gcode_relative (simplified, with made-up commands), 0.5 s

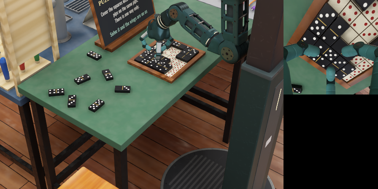R 372 -4 47, 11 0 -99, -97 -20 -11, 46, tips 0 -31 136, 27 16 136, -28 16 136. Base. Camera -582 1295 1168, 48 -60 -64, -79 -62 0

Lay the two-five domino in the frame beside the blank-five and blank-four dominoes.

G91 G1 X59.8 Y111.0 Z11.9 A-1.7 B2.3 C24.4 S46.2
